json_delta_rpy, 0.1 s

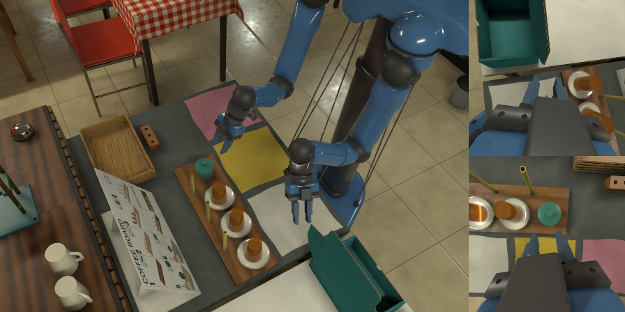R 542 -17 967, 38 -1 -92, 22 -97 10, 36. L 442 356 964, 23 59 -77, 95 -32 4, 30. Base. Camera 949 785 2130, -30 -51 -81, -88 47 3

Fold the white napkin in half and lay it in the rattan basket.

{"right": {"position": {"x": -6.4, "y": 1.3, "z": -1.0}, "rotation": {"roll": -0.5, "pitch": 0.1, "yaw": 1.3}}, "left": {"position": {"x": -1.8, "y": -3.9, "z": -2.6}, "rotation": {"roll": -1.7, "pitch": -0.3, "yaw": -2.9}}}
